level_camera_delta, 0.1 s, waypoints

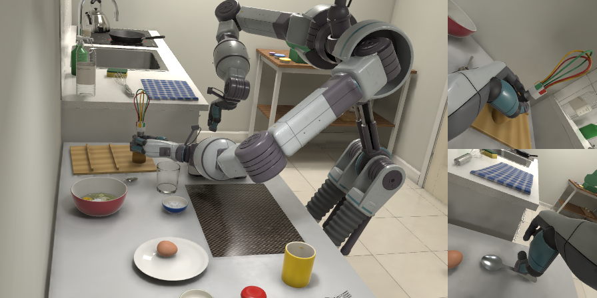R 20 717 1997, -23 97 -2, -12 -1 99, 18, tips 24 32 133, 25 85 135, 9 54 93. L -238 705 1772, -64 8 77, 77 1 64, 17, tips 22 -38 153, 29 -76 154, 6 -76 154. Base. Camera 808, 4 37 93, 99 -11 0

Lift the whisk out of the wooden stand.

R500501500500500501501t500499500i500500500m500500500 L500500500500500500485t502476492i500516494m501510496 B500500500
